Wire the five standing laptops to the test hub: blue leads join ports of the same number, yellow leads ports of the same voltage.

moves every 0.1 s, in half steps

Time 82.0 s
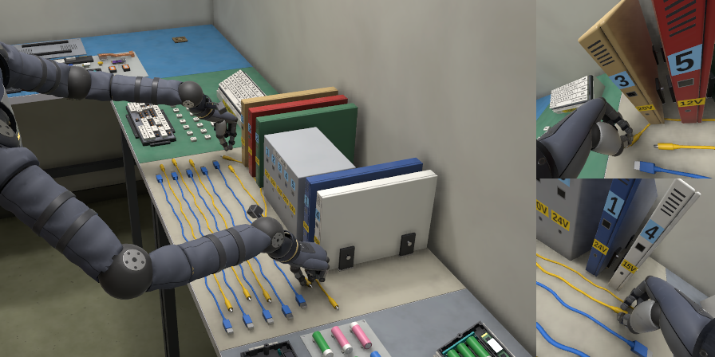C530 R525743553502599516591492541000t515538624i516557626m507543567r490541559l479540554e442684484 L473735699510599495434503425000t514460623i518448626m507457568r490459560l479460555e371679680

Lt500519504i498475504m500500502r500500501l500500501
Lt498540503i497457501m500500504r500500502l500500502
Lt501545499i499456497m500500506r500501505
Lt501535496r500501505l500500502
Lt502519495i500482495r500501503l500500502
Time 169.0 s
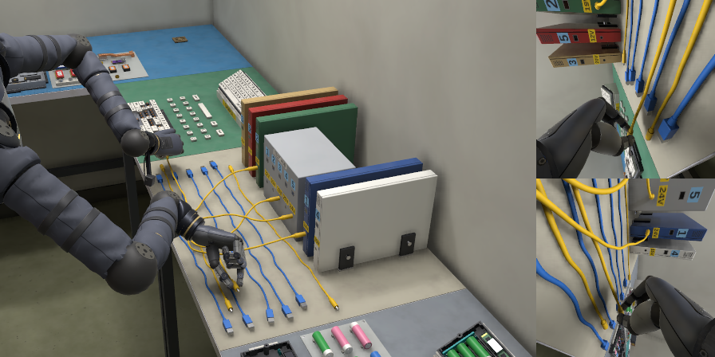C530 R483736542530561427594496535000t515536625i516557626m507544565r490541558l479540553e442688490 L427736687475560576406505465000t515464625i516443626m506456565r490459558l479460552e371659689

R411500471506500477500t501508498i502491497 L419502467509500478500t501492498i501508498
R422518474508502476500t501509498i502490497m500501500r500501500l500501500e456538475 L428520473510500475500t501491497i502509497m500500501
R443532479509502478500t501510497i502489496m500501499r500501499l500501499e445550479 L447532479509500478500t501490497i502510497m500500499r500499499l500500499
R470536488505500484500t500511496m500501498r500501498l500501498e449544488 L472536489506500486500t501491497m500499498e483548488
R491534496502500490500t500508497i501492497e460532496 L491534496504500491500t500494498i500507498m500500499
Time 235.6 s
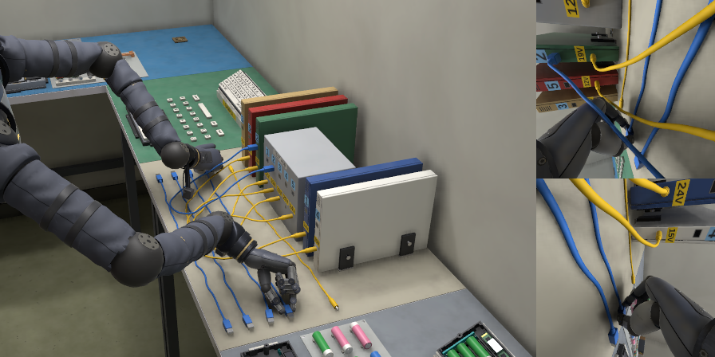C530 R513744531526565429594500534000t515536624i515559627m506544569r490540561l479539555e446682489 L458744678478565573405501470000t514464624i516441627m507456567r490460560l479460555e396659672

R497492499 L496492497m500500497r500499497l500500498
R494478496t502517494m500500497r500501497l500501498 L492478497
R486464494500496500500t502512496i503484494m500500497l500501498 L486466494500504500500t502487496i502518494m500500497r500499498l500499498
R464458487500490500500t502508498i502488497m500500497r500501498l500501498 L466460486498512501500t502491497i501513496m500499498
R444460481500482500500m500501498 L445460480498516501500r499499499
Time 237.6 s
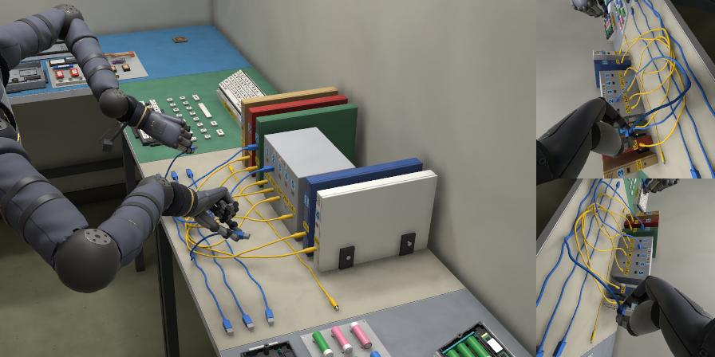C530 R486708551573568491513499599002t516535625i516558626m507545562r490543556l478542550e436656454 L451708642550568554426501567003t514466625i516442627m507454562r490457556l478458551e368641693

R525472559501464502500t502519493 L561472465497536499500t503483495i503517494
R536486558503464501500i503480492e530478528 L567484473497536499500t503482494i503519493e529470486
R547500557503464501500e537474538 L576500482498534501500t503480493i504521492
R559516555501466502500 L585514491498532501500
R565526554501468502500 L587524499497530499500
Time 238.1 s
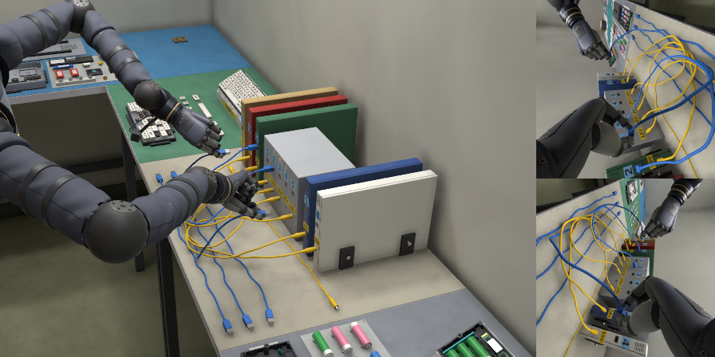C530 R498707568570569516480498598002t516535624i515558626m507545562r490543556l478542550e446650463 L473707636564568535451502587001t512465624i521443627m507454562r490457556l478458551e378634688

R559524546503474501500 L575526503497526499500t504480493
R548520538503480501500 L561522505498520501500t507481493
R542518530502486499500t502518494i504481493 L550518506500514500500
R544514521501492497500t501514496i503485495 L547516508499510498500t508485495i497517493
R539516516500496500500t501511497i502488496 L540518509t508490497i496512495
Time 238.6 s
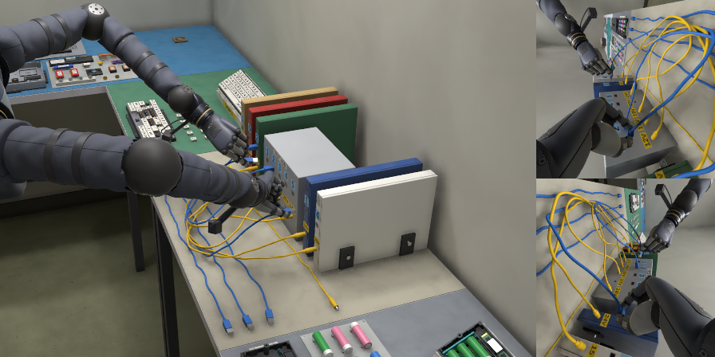C530 R512712577568568527466497594002t516535625i517558627m507545562r490543556l478542550e457633485 L489712637569568524465503594001t512465624i519443627m507454562r490457556l478458551e388637681

R528512511t501510497i500489497 L530512510t508490498i497511496
R514510506m500500501l501500501 L516508505t506489497i500511496m500501501
R504504500 L505502502t502488497
R499500498 Lr500500501
hold
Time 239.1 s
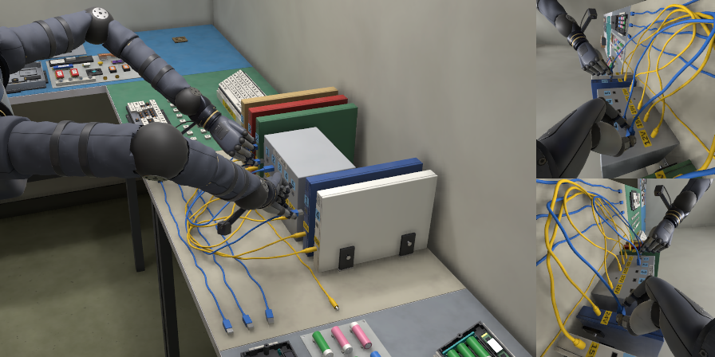C530 R515714578568569527466497594002t516535625i515559627m507545563r490543556l478542551e459630492 L492714638569568524465503594003t517466625i516442626m507455563r490457556l478458551e391639679

hold
R498500501500498500500
R501500502 L503500501503504501500t500488497
R505498502501500502500 L505498502506512504500
R505498502500502504500e504498512 L506496504509516504500t499488497
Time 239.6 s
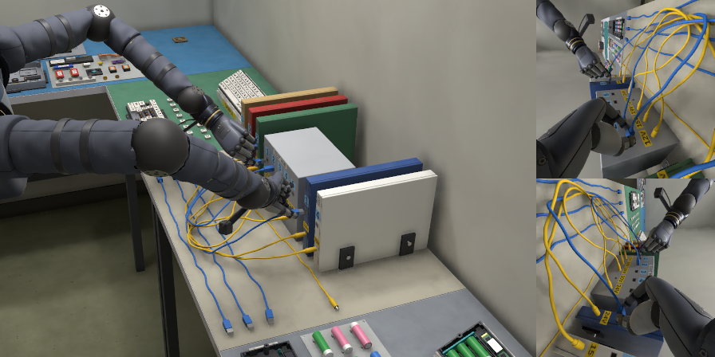C530 R516714579567569527465496594002t516535625i515559627m507545563r490543556l478542551e459629494 L493714639569569522470500596003t517466625i516442626m507455563r490457557l478458551e393636678

R504500503 L504498503505510502500
hold
hold
hold
hold
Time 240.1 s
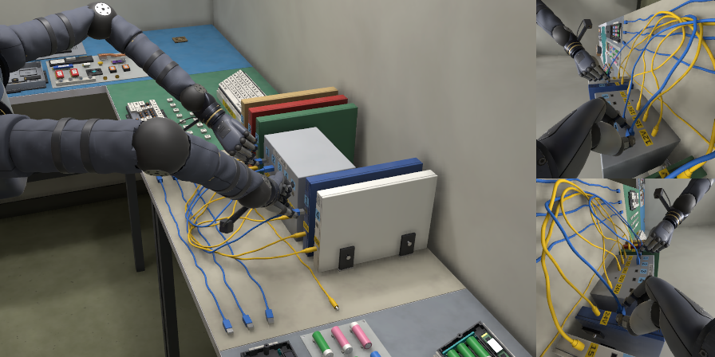C530 R516714579566570527466496594002t516535625i515559627m507545563r490543556l478542551e459629494 L493714639570569521473498596003t515466625i516442626m507455563r490457557l478458551e394634677

R501498497 L500498500498498501500
R502498499 L501500502
R504498500 L504500503t500488496
R508498503e502506504 L506500504
R509498504501498502500 L509500504
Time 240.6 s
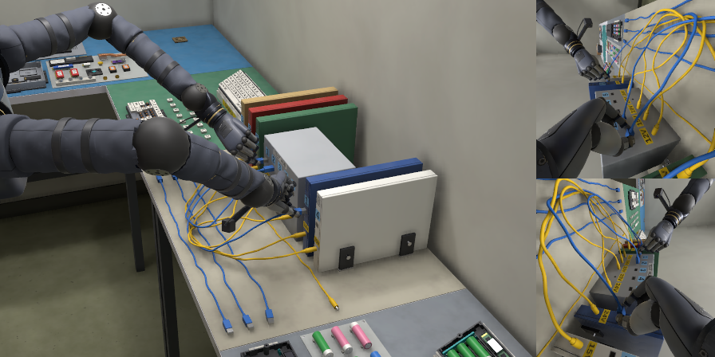C530 R517714579566570527465496594002t516535625i515559627m507545563r490543556l478542551e459629495 L494714640569569521472499596002t515466625i516442626m507455563r490457557l478458551e394634676

R510500502 L509500504
R512498501502498499500t500510497 L509500504500504500500
R512500501499496498500t500511497i502488496e501502506 L512500505t500488496i502513496
R512502501t500513496i503486495e501502506 L509500504500502500500t500486495i503514495r500500499
R510502502500500500500t500514495i503484494e501500506 Lt500484495i503516495
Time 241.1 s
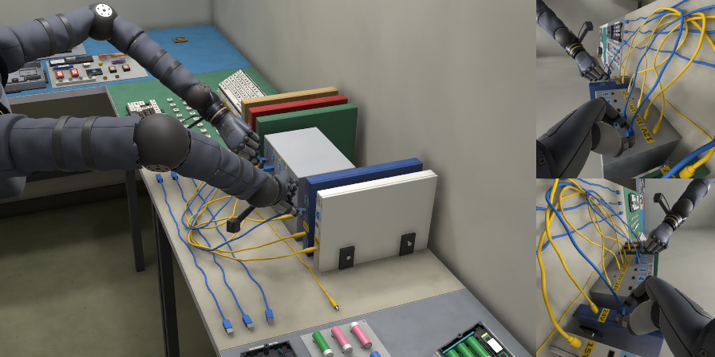C530 R519713580565570529463496593002t516535625i516558627m507545563r490543556l478542551e459629497 L495714640569569519474499597002t515466625i516442626m507455563r490457556l478458551e396635675

Rt500516495i502483494 L506502504t499483494i503518494
Rt500518494i502481493 Lt499481494i502519493
Rt501519493i503480492 Lt499480493i502521492
Rm500500499
hold
Rt501522492i504477491 L506500504t500477491i505524490
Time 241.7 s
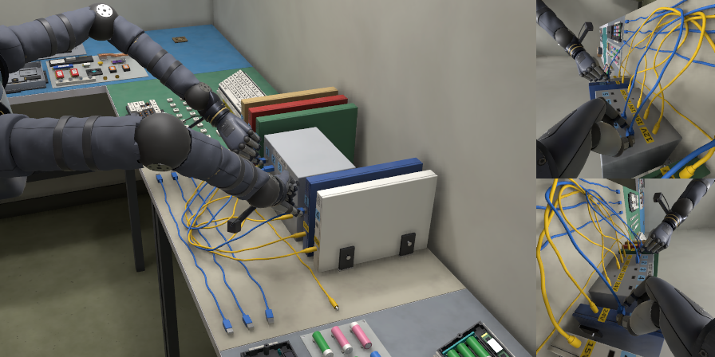C530 R519714580565570529463496593002t516535624i516558626m507545563r490543556l478542551e459629498 L496714640569569519474499597002t515465625i515442627m507455563r490457556l478458551e396635675

R510502502500504500500t502526489i505473488 L512502505500498500500t501472488i506528487
R515504504t502527488i505472487 L515502508i506529486
R521504505e503514505 L519502511
R523504506502498499500t501526489e501510506 L522502513502502499500t500472488
R526504503e502504513 L523502515
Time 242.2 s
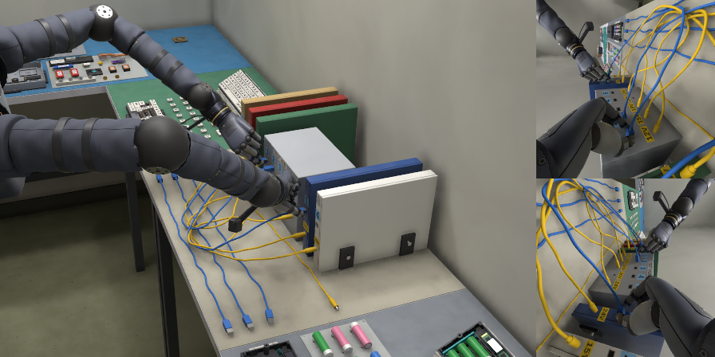C530 R520714580565570529463495593001t517536624i516558627m507545562r490543556l478542551e460631499 L497714640569570518475499597001t516465625i516442626m507455563r490457556l478458551e397635674

R527504504500498500500e502504513 L526504516502502499500
R527504504497498499500e503504514 L526504516502502499500
R527504504499498498500e501504511 L524502517502502499500
Re502506508
R525504505 Lt498474489m500500499
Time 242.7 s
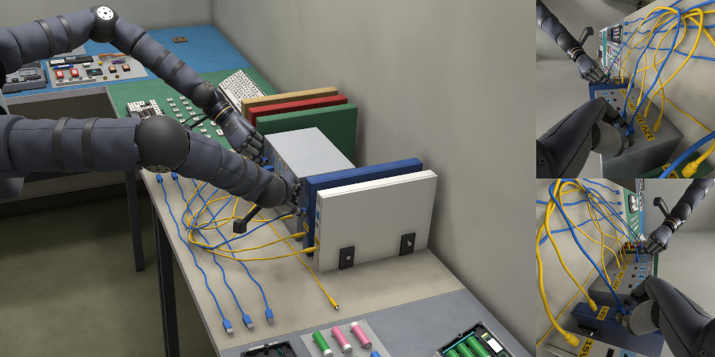C530 R521714580564570531461495592001t517536624i516558627m507545562r490543556l478542551e460631500 L498714641570570517478499598000t516464624i516442627m507455563r490457556l478458551e398636673

Lt502474489
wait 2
L524504517
L527504518500496500500
hold
L528506520
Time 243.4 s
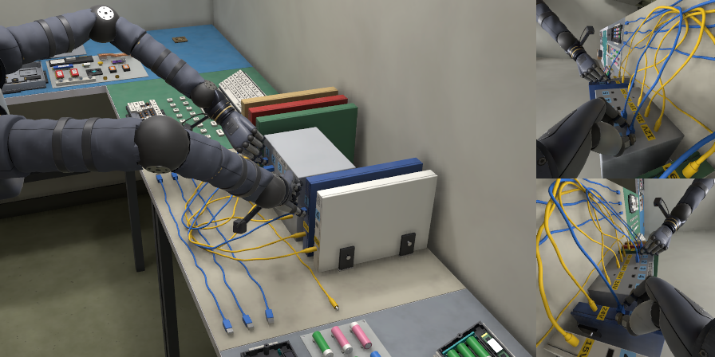C530 R521714580564570531461495592001t517536624i516558627m507545562r490543556l478542551e460631500 L498714641569570517477499597000t519464624i516442627m507455562r490457556l478458551e399635672

L528506520501498497500
R527504504 L527506518
hold
L526506516
hold
Rt501525489i505471486e501500506 Le500512500
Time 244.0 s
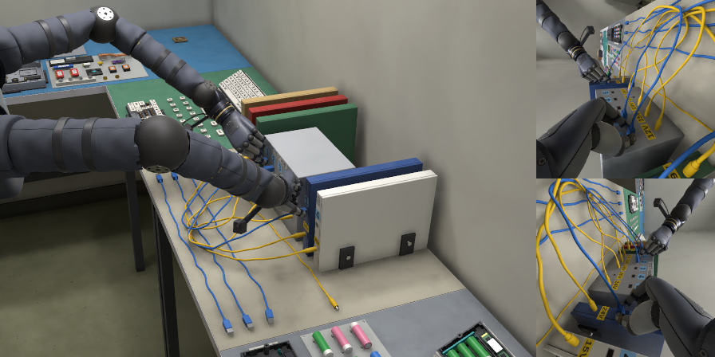C530 R521714580564570531461495592001t517536624i516558627m507545562r490543556l478542551e460631500 L498714641570570516478499597000t519463624i516441627m507455562r490457556l478458551e399636672

Le498522505
Re502502508 Le494524505
Re501502506 Le494524505
Le496526504
Le496528504
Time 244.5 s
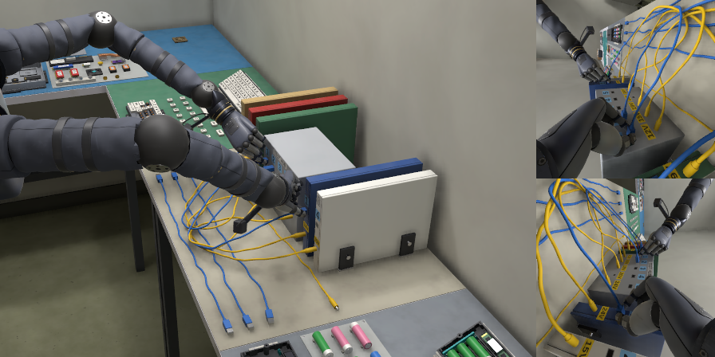C530 R521714581564570531461495592001t518535624i516558626m507545562r490543556l478542551e460631501 L498714641569570516478499597000t520463624i516441627m507455562r490457556l478458551e396640675

Le493524504
Le491526504
Le491530504
Le495532503
Le490534503
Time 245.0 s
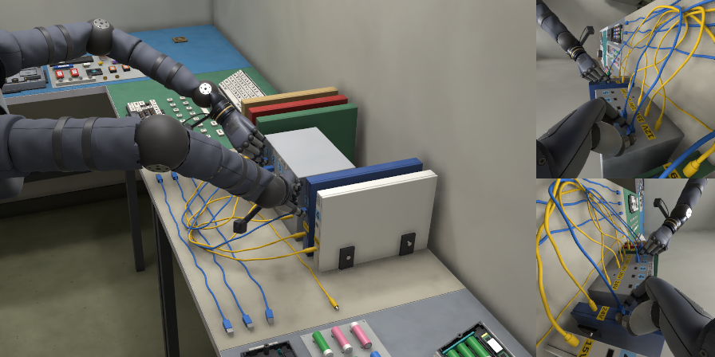C530 R521714581564570531461495592001t518535624i516558626m507545562r490543556l478542551e460631501 L498714641569570516478499598000t520463624i516441627m507455562r490457556l478458551e394646677

Le494536501
Le493538499
Le495540498
Le494542496
Le493544495
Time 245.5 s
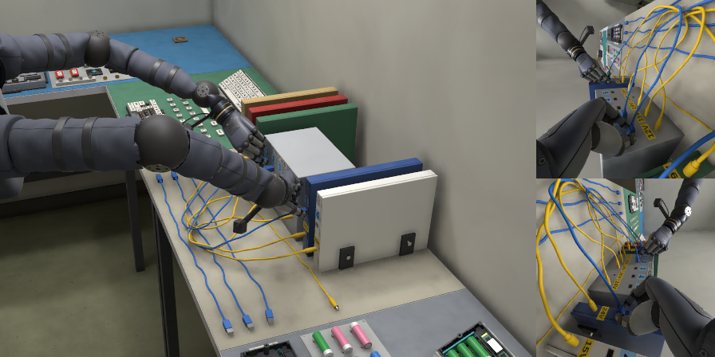C530 R521714581564570531461495592001t518535624i516558626m507545562r490543556l478542551e460631501 L498714641569570516478499597000t520463624i516441627m507455562r490457556l478458551e391655678

Le489548492
Le492550488
Le493550486
Le494550483
Le496548479
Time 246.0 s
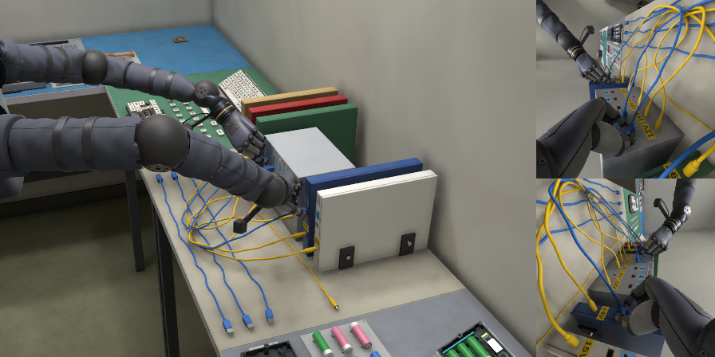C530 R521714581564570531461495592001t518535624i516558626m507545562r490543556l478542551e460631501 L498714641569570516478499597000t520463624i516441627m507455562r490457556l478458551e388667676

Le497548477
Le499550471
Le500548469
Re501508497 Le504538471
Re501520488
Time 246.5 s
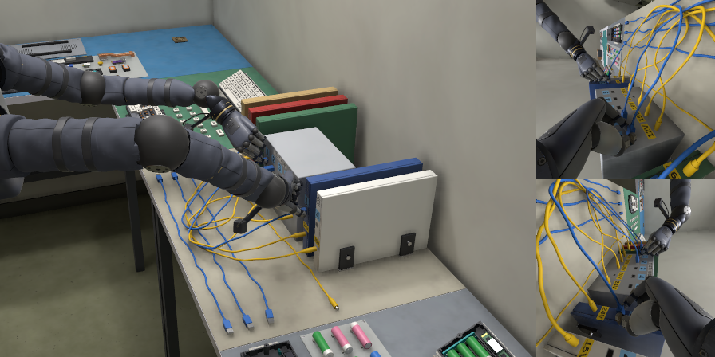C530 R521714581564570531461496592001t518535624i516558626m507545562r490543556l478542551e460632500 L498714641569570516478499597000t520463624i516441627m507455562r490457556l478458551e386680670

Re500520487
Re499522485
Re500524487
Re500526487
Re498524487 Le507498496
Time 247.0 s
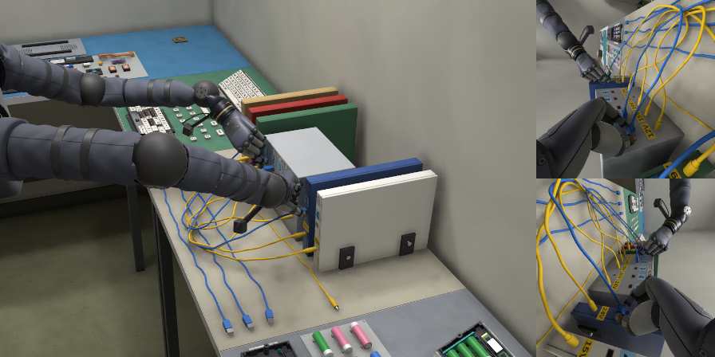C530 R521714581564570531460495592001t518535624i516558626m507545562r490543556l478542551e460637495 L499714641569570517478499597000t520463624i516441627m507455562r490457556l478458551e386680669

Re496524488 Le508498498
Re497524490
Re497526490
Re499526494
Re496522491
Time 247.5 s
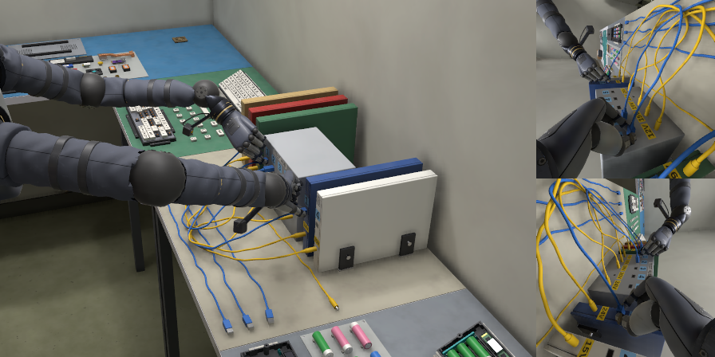C530 R521714581564570531460496592001t518535624i516558626m507545562r490543556l478542551e459643492 L499714641569570517478499597000t520463624i516441627m507455562r490457556l478458551e386680670

Re496524493
Re497528495
Re494526492
Re495530494
Re496532496
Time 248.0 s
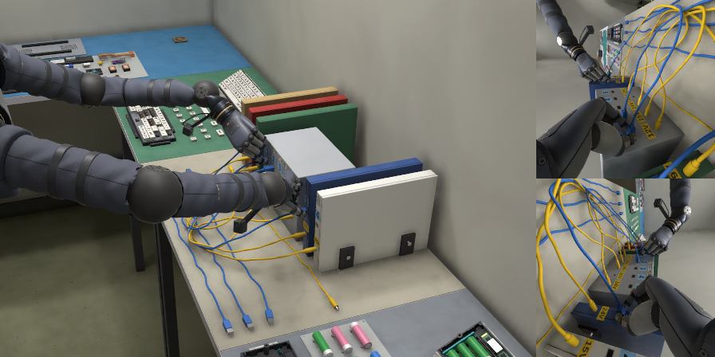C530 R521714581564570531460496592001t518535624i516558626m507545562r490543556l478542551e457649489 L499714641569570517478499597000t520463624i516441627m507455562r490457556l478458551e386680669

Re493534495
Re490536494
Re493538499
Re491540500
Re489542501
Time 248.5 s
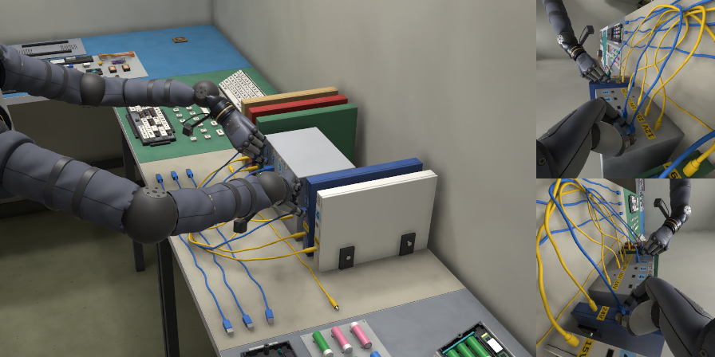C530 R521714581564570531460496592001t518535624i516558626m507545562r490543556l478542551e455658487 L498713641569570517478499597000t520463624i516441627m507455562r490457556l478458551e386680669

Re488544504
Re487546506
Re487546509
Rt500521492i504476490e486544512 Lt498480492i504525490
R519502502t500508498i501491497e487532506 L516506510t499492497i501510497e499508494
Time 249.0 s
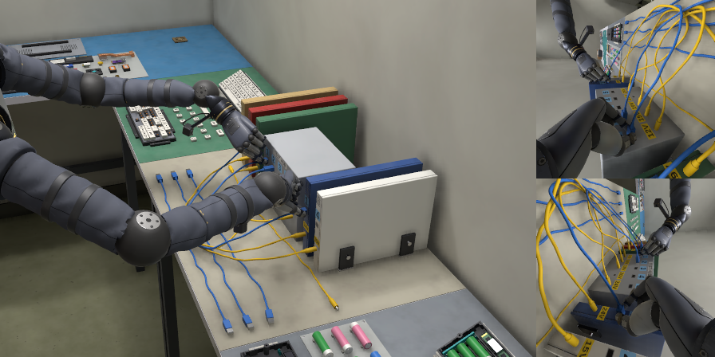C530 R521714581564570531461496592001t518535624i516558626m507545562r490543556l478542551e451670487 L499713641569570517478499597000t521463624i516441627m507455562r490457556l478458551e386680669

R510502502t500499500i500501500e491518496 L506504504t500501500i499500500e491514496
R504502500t500498500i500502500 L502504499t499502500i499498500e491512500
R499500498t500497500i500502500 L496502496t500503500i500497499
R492496497t500497500i500502500 L490496494t500503500i500497499
R487488496t500498500 L487488493
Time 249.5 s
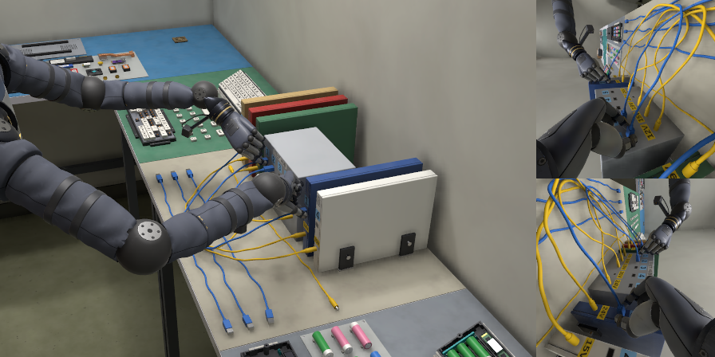C530 R521714580565570530462496592006t518532624i516561627m507545562r490543556l478542551e450672485 L498714641570570517477499597005t521467624i516438626m507455562r490457556l478458551e383682670

R480478492500502500500t500501500 L481478494500498500500
R476472488500506500500t499501500i500501499m500499505r500499502l500499501 L473472496500494500500
R470472479498514501500t498501500i499500499m500499504r500498506l500498505 L462472496500484500500t498500500i499499500m500500502r500501502l500501501
R465474471498520501500m500499508r500499504l500499504 L453474499500476500500t497500500i500501499m500501507r500500504l501503503
R461478466498526501500t498500500m500500505r500499503l500499503 L446478505498470501500t496500500i500502499m500501505r500501505l500501504
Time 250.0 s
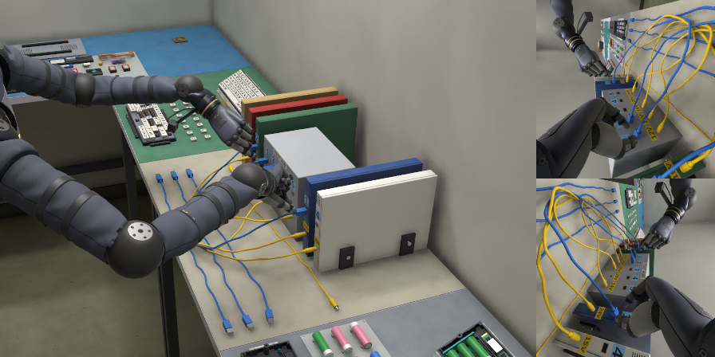C530 R514707575567570523471497596006t516532624i515562626m507544567r490541561l478540555e448667475 L489707640567569525466499594007t519467624i515436626m507456565r490458558l478459552e376682675

R462480461498530501500r500500502l500500502 L444482508499466503500t496500500m500502505r500503505l500501503
R478484451499532503500i500499500m500500502 L450484525498464501500i500502500m499500506r500503504l500499504
R495490437499532503500m500500502r500500502l501500502 L456490547498464501500r500502503l501501504
R514496426498530501500r500500502 L461496569498466501500r500500502l501501504
R528502417496530502500m499500502r500500502l501500502e478490464 L464502585498468501500m500499502r500500502
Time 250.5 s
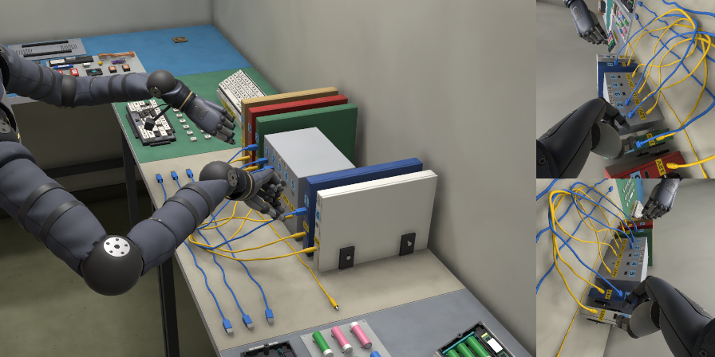C530 R510704559570571502499498600005t515532624i515561626m507544572r490541563l478540557e441667464 L475703651555571544438500578005t515467624i516438626m506457573r490460564l479461558e364685679

R533504414496528502500m499500502r500500502e478486464 L467504595499470503500m500500501
R534502416498526501500e480486470 L469504594499472503500r500500502
R537502428497516504500m500500501r500499501l500500501 L477504583497480504500e468476525
R537504445497504508500r500499501 L488504569496494506500e479464526
R541506470497488513500 L503504550494510510500e496462522
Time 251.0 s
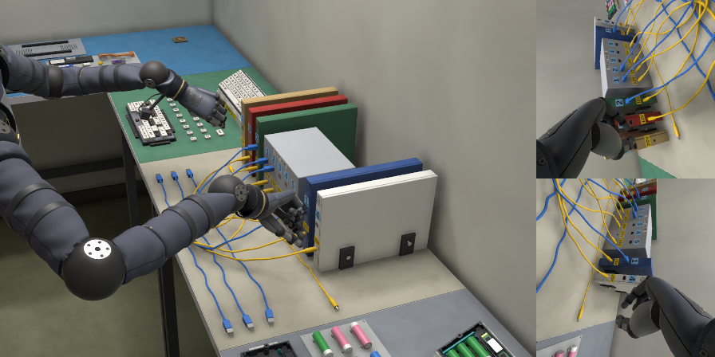C530 R519705538567574488517501599005t515532624i515561626m506543574r490540566l479539559e437662457 L468705674543573552423499564005t515468624i516439625m506457574r490460566l479461559e354679686

R543506487498476514500 L514504533493522513500
R544504498498470514500 L520502526491530513500
R544502503498468514500 L522502522488532513500
R542500504499466516500 L522502522488534513500
R542502504499466516500 L522504522491534513500
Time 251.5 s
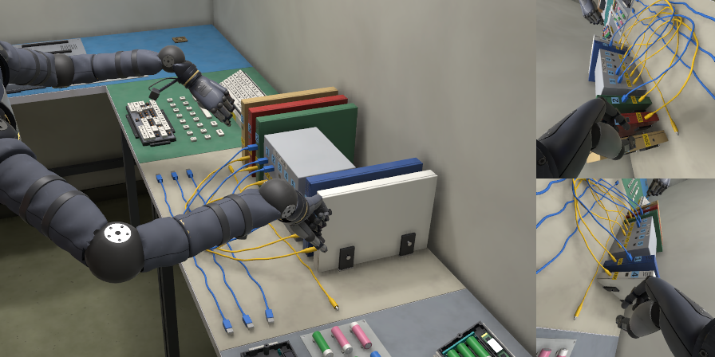C530 R531706537556583504489503599005t515532624i515561626m506543574r490540566l479539559e445660467 L472706682545583534443498582005t515468624i516439625m506457574r490460566l479461559e361673687

R542502504501468515500 L521502521490532512500
R539504503500470513500 L520502517490530512500
R528502502498478510500 L513502513493522508500
R516502501498486505500 L509502509496514506500
R506500499499494503500
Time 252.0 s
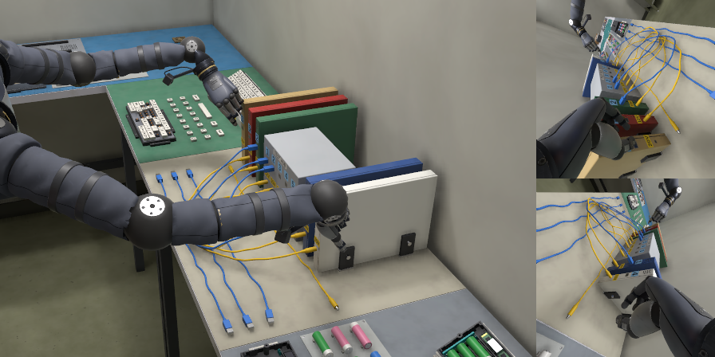C530 R539707539544588516466500594005t515532624i515561626m506543574r490540566l479539559e455659486 L477707685543589516464500593005t515468624i516439625m506457574r490460566l479461559e375670683

hold
hold
R501500497
hold
hold
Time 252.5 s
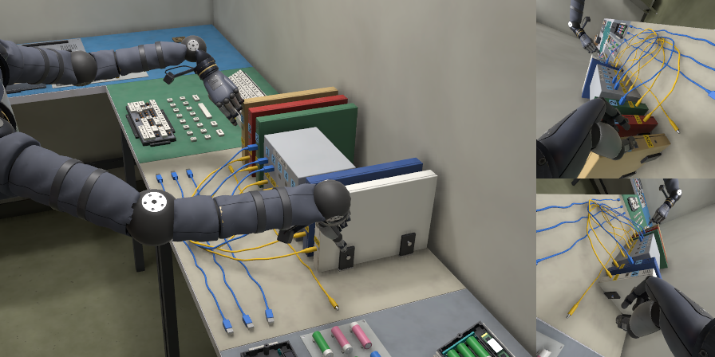C530 R540707539544588516465500594005t515532624i515561626m506543574r490540566l479539559e455659488 L477707685543589517465500594005t515468624i516439625m506457574r490460566l479461559e375669683

R500506500e501506502 L500506500e500506500
R500520500e501520502 L500518500e500520500
R500536500e500536500 L500534500e500536500
R500546500e500544500 L500546500e500544500
R500552500e499546503 L500552500e499546498
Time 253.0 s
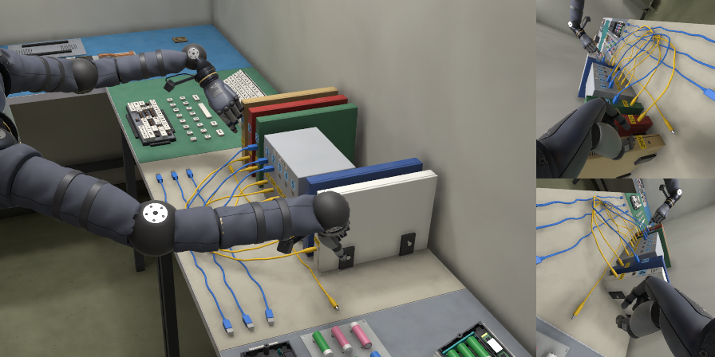C530 R540714539544588516465500594005t515532624i515561626m506543574r490540566l479539559e455666488 L477714685543589517465500594005t515468624i516439625m506457574r490460566l479461559e375676683

R500546500e499542503 L500546500e501542497
R499538498e501538502 L500538500e500538500
R499534498e500536500 L500536500e501536502
R500534500e500536500 L500536500e501536502
R500536500e500536500 L500536500e500538500
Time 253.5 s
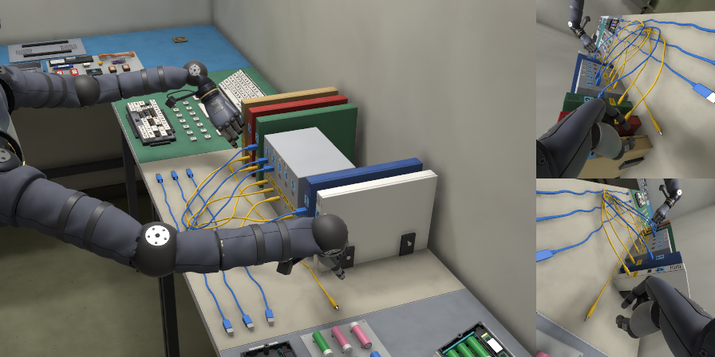C530 R540726539544588516465500594005t515532624i515561626m506543574r490540566l479539559e455677488 L477726685543589517465500594005t515468624i516439625m506457574r490460566l479461559e375687683

R500536500e500536500 L498534501e500538500
R498538501e500536500 L499536498e500538500
R498532501e500534500 L500532500e499534503
R500518500e501528497 L500520500e500528504
hold
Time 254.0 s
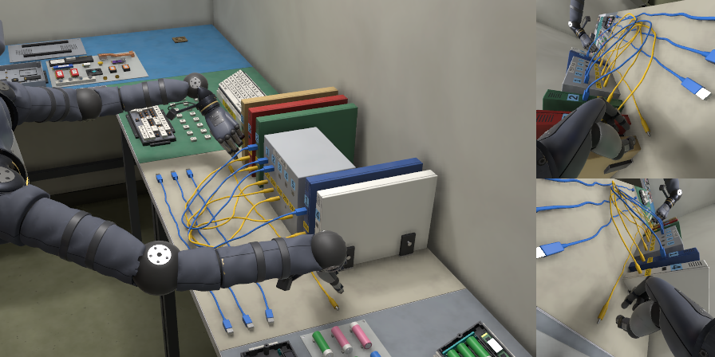C530 R540734539544588516465500594005t515532624i515561626m506543574r490540566l479539559e455686488 L477734685543589517464500593005t515468624i516439625m506457574r490460566l479461559e375696683

hold
hold
hold
hold
R501508502 L502508499501502497500
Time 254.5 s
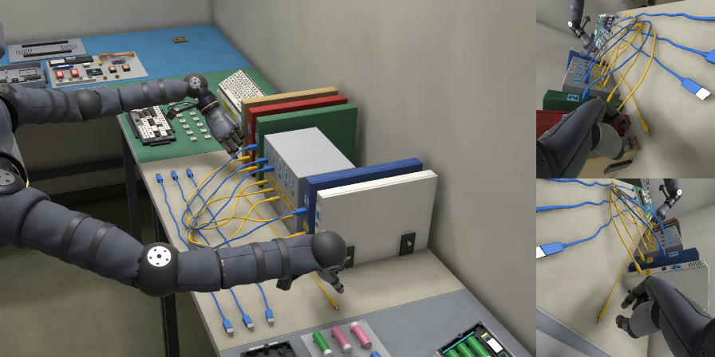C530 R540734539544588516465500594005t515532624i515561626m506543574r490540566l479539559e455686488 L477734685543589517465500594005t515468624i516439625m506457574r490460566l479461559e375697683

R503516501 L502514499501502493500
R504522503500498500500 L503522501502500490500
R504526504 L504528503504500489500
R504528504501500497500 L503528501503500492500
R503526501503500496500 L500526500
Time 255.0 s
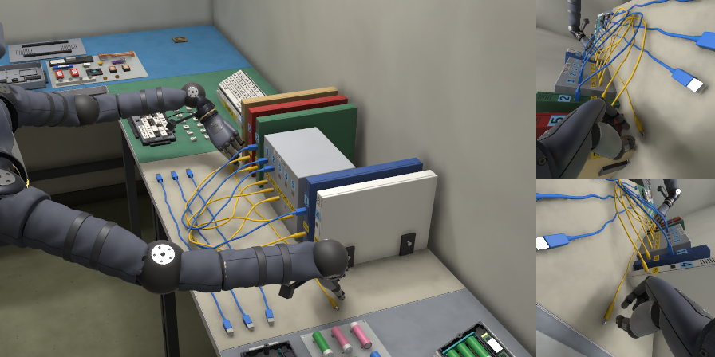C530 R541740540545588517465500594005t515532624i515561626m506543574r490540566l479539559e456688492 L478740686550585518465500594005t515468624i516439625m506457574r490460566l479461559e373701682

R496520497 L499520498499500503500
R492516497 L494514496496500511500
R486508494497500504500 L487506496495500516500
R478504491496500509500 L482502496494500519500
R469504487495500512500 L473502491496500513500
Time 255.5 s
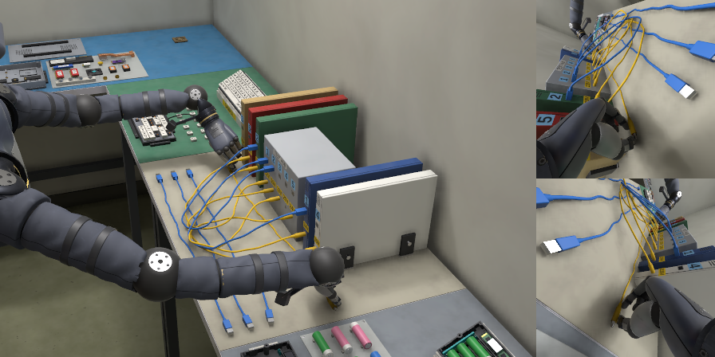C530 R538743538543589516464500593005t513532624i515561626m506543574r490540566l479539559e454690489 L476743685541590515465500594005t515468624i515438625m506457574r490460566l479461559e375700682

R462504481496500511500 L465502488
R449504474497500508500t504500501 L459502489499500503500
R438504471t506499501 L457504490
R436510470t508499501i500500499 L461504488
R438510471t510499501 L463502489
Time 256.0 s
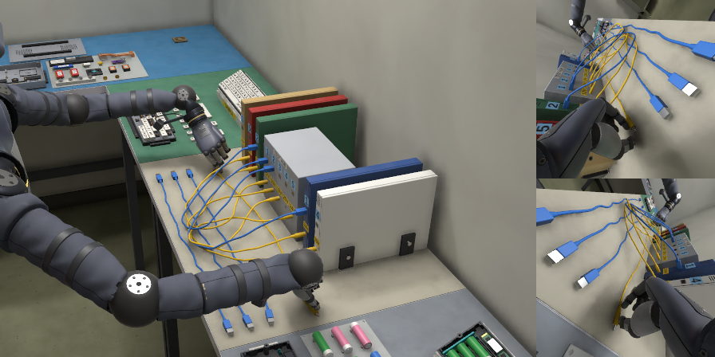C530 R525742533539591515465500594004t510533624i515561626m506544574r490540566l479539559e447691472 L465743682539591514465500594005t515468624i515438625m506457574r490460566l479461559e365701686

R453506477t510499501 L469500491
R468502485t510498501 L475500495i500501500
R485496492t510498501 L487496500
R497490499t509498500 L496490502
R503492501i500500501 L501490502i500502499
